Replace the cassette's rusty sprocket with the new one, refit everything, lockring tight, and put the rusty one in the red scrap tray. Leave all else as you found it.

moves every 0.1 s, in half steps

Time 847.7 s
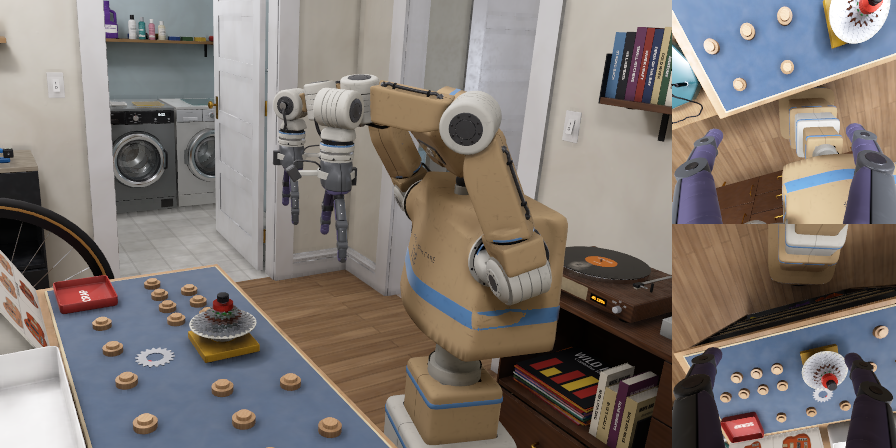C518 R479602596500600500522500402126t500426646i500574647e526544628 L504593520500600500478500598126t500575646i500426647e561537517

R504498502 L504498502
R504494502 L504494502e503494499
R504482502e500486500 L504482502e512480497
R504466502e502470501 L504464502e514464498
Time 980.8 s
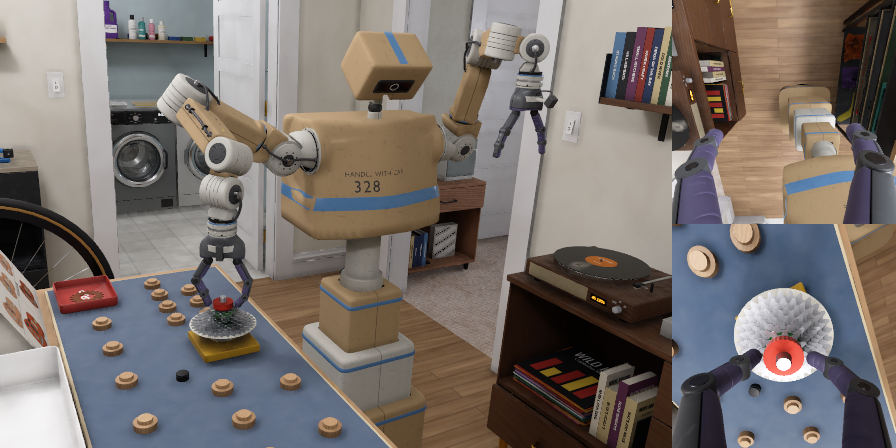C518 R448641555500600500599500511047t500468646i500532646e422543595 L614567624500600500414500450126t500575646i500426647e599512679

R502496505500390500500
R500496504498392499500
R501496503498394499500
R501498503500394500500
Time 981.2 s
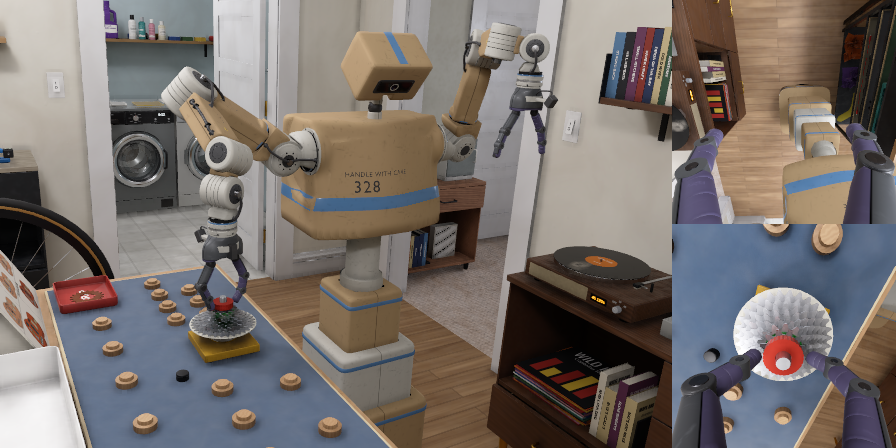C518 R448641555500600500563500578047t500468646i500532646e424540595 L614567624500600500414500450126t500575646i500426647e599512679

R500498504499392502500
R500496504500392500500e519482498
R502496505500392500500
R500496504500392500500
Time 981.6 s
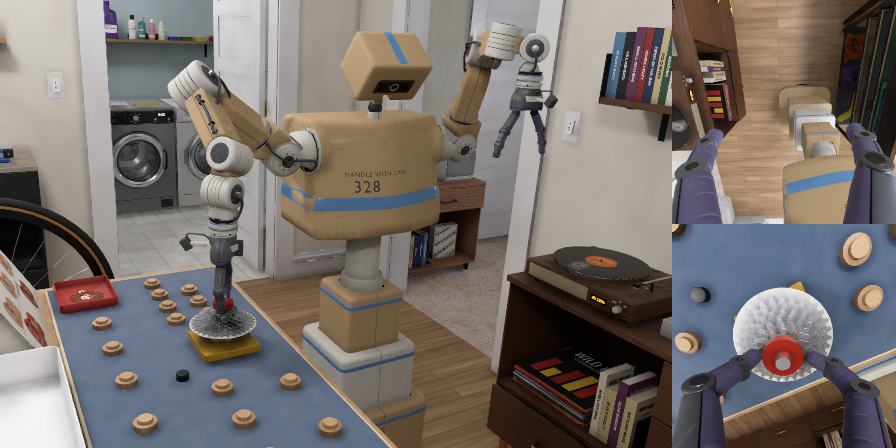C518 R448642555500600501490499600047t500468646i500532646e428536595 L614567624500600500414500450126t500575646i500426647e599512679

R501496503498390499500
R501496503498392499500
R500496504500392500500
R498496504500394500500
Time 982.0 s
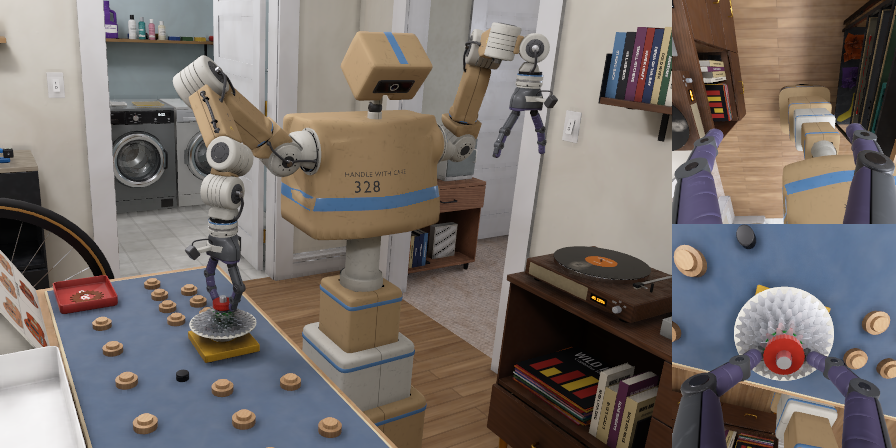C518 R448641555500600500423500564047t500468646i500532646e431534595 L614567624500600500414500450126t500575646i500426647e599512679

R499496502500390500500e505498498
R501496503498392499500
R498498504500392500500e499502497
R498496504500390500500e499502497
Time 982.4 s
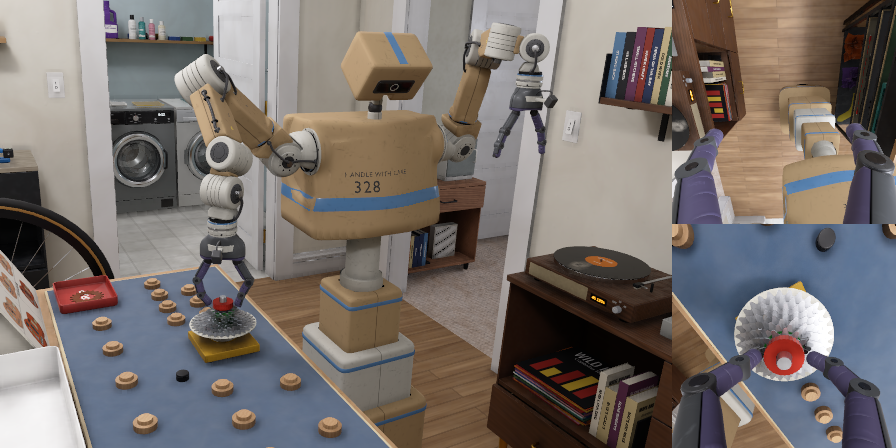C518 R448641555500600500400500502047t500468646i500532646e431533595 L614567624500600500414500450126t500575646i500426647e598512679

R499496502500394500500
R501496503500408500500
R501498503500428500500
R501498503500458500500
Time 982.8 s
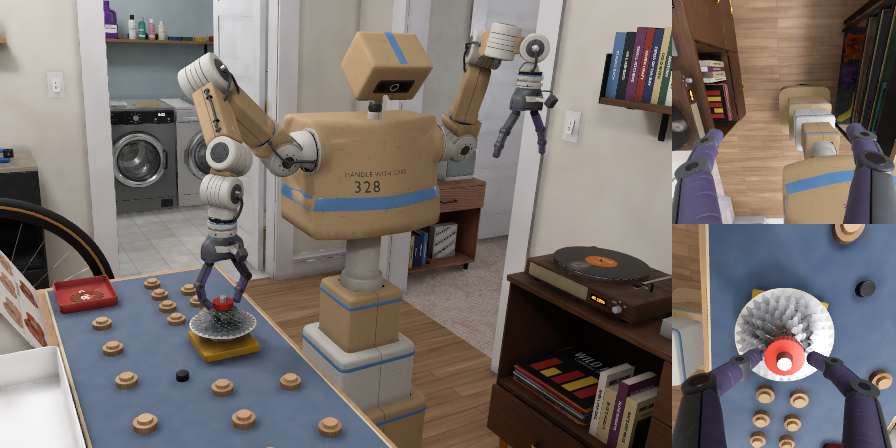C518 R448642555500600500422500437047t500468646i500532646e433532595 L614567624500600500414500450126t500575646i500426647e599512679

hold
R500496504498498499500
hold
hold
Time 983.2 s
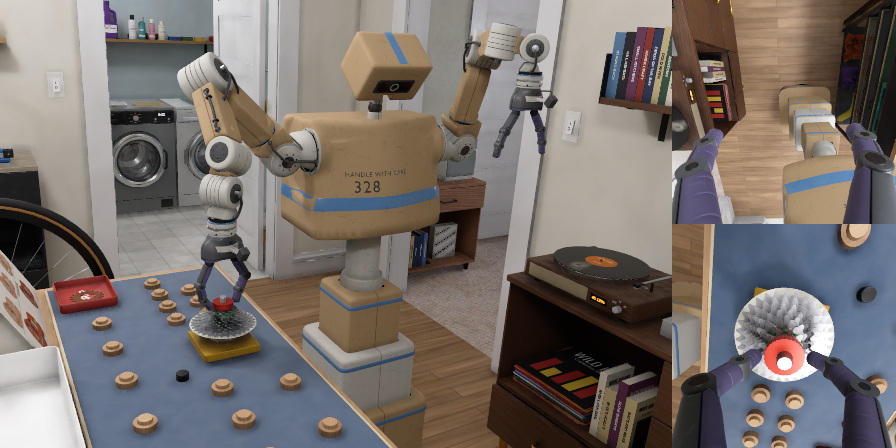C518 R448641555500600500424500435047t500468646i500532646e433532595 L614567624500600500414500450126t500575646i500426647e598512679

Rt500504500i500495500
hold
Rt500504500
Rt500504500i500496500
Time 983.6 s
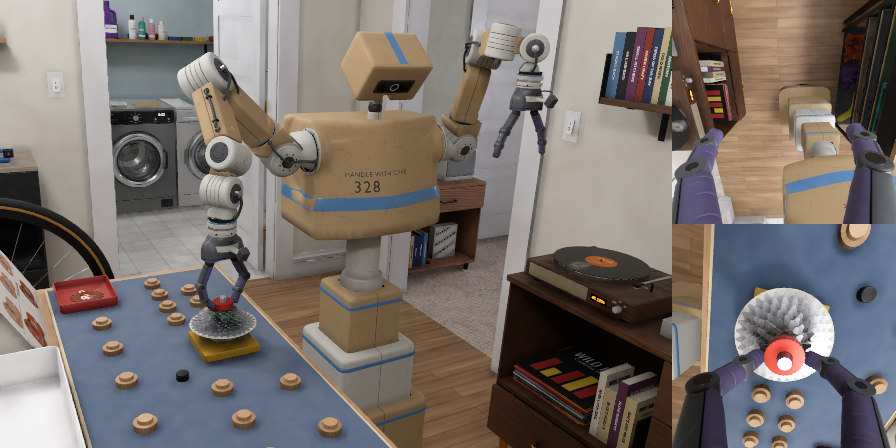C518 R448641555500600500424500435038t500473646i500528646e433532595 L614567624500600500414500450126t500575646i500426647e599512679

Rt500504500i500496500
Rt500504500i500501500
Rt500502499i500496499
Rt500506498i500489497
Rt500509497i500482495
Rt500510497
R501496503500504500500t500511497
R501496503500526500500
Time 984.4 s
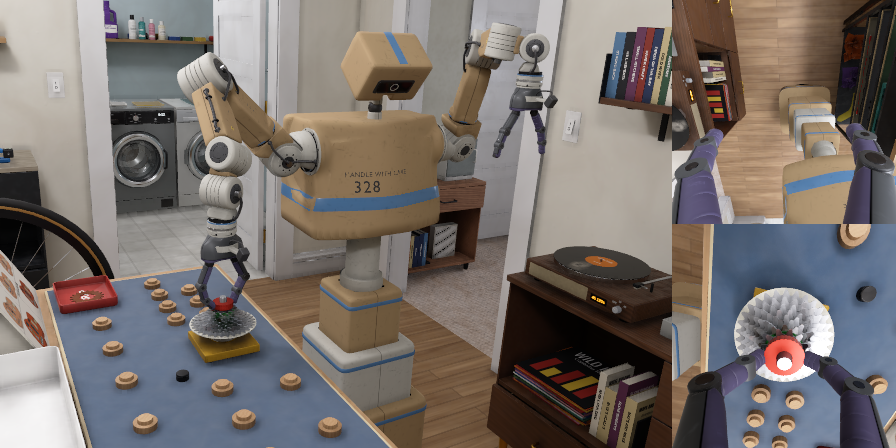C518 R448642555500600500423500436035t500474645i500526646e433532595 L614567624500600500414500450126t500575646i500426647e599512679

R501496503500552500500
R501496503500580500500
R501496503500596500500
R501496503500604500500
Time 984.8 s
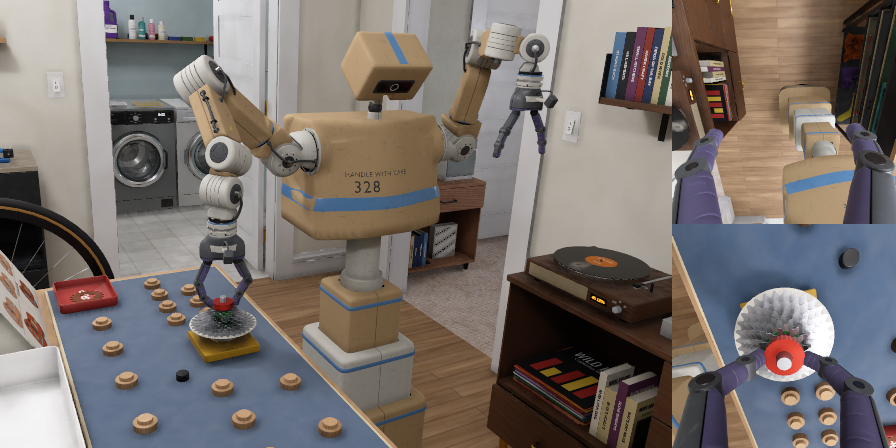C518 R448642555500600500402500481035t500474646i500526646e430534595 L614567624500600500414500450126t500575646i500426647e599512679

R501496503500608500500
R501496503500606500500
R501496503499606502500
R501496503499608502500
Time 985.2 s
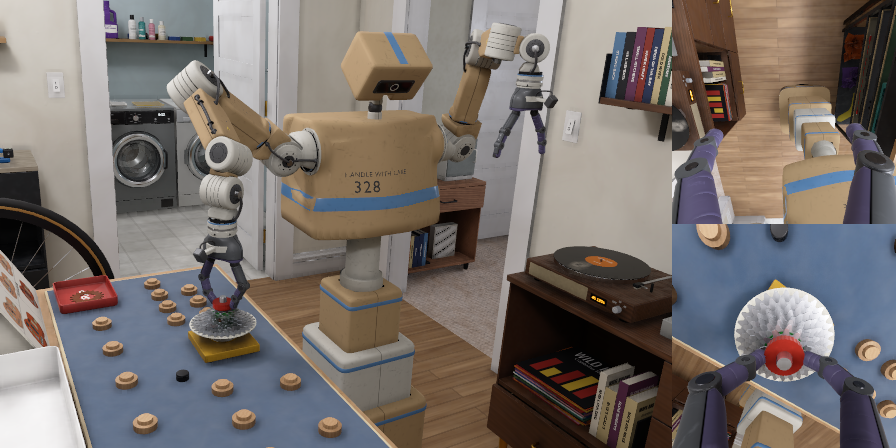C518 R448642555500600500416500554035t500474646i500525646e427537595 L614567624500600500414500450126t500575646i500426647e599512679

R501496503500608500500
R501496503500606500500
R501496503500606500500
R501496503500606500500
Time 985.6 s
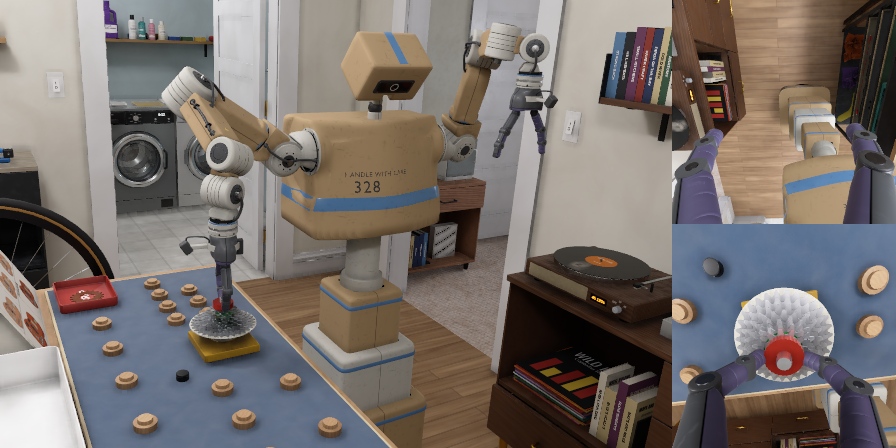C518 R448642555500600500478500597035t500474646i500525646e424540595 L614567624500600500414500450126t500575646i500426647e599512679

R501496503500608500500
R501496503500610500500
R501496503500606500500
R500496504500608500500e495510497
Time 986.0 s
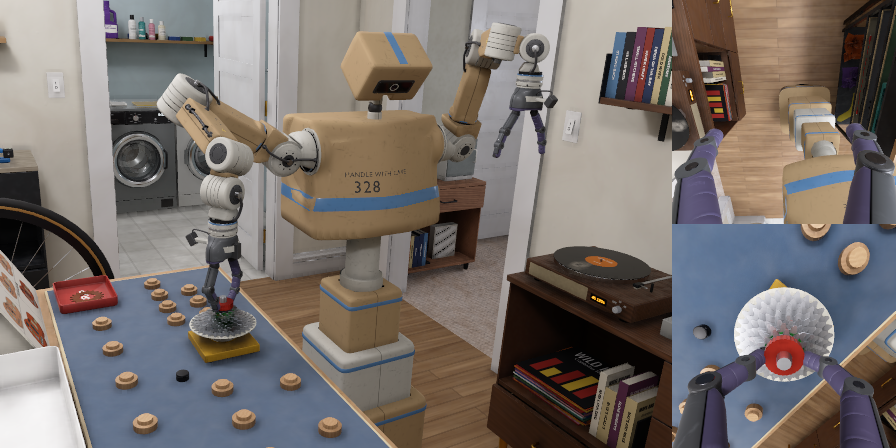C518 R448642555500600500552500586035t500474646i500525646e421544595 L614567624500600500414500450126t500575646i500426647e599512679

R500496504500608500500
R500496504500606500500
R498496504500608500500
R498496504500608500500
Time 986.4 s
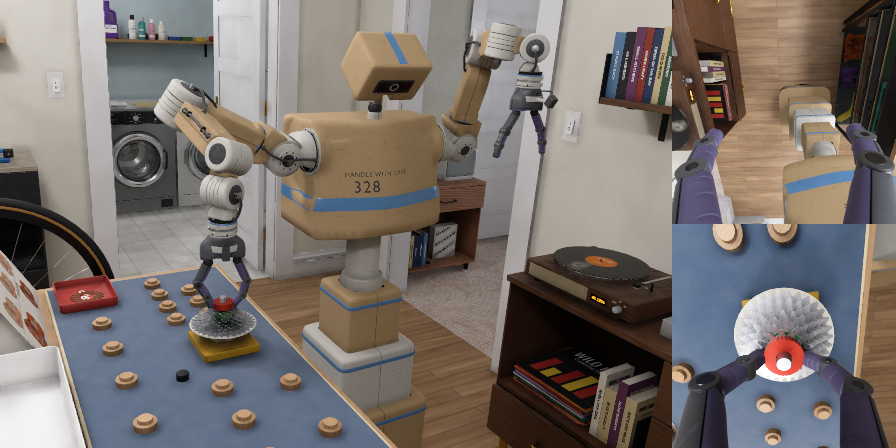C518 R448642555500600500597500525034t500474646i500525646e420546595 L614567624500600500414500450126t500575646i500426647e599512679

R500496504500608500500
R500496504500606500500
R500496504500608500500
R500496504500608500500
